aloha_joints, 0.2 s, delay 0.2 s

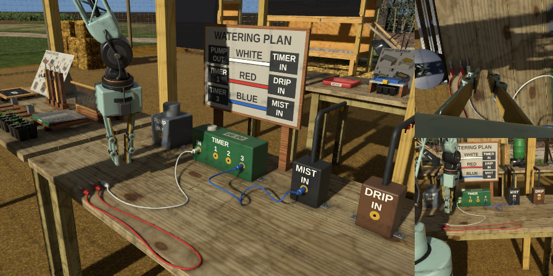R joints 63 38 118 21 24 -105, 386 -582 95, 15 4 -99, 38 -92 2, 24. Torso joints 147. Base. Camera -683 -699 538, 93 -14 -34, -14 -99 1
[1.096, 0.663, 2.053, 0.374, 0.421, -1.828, 0.13, 0.147, 0.000, 0.000, 0.000]

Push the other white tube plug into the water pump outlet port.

[1.094, 0.676, 2.133, 0.424, 0.387, -2.095, 0.13, 0.147, 0.000, 0.000, 0.000]
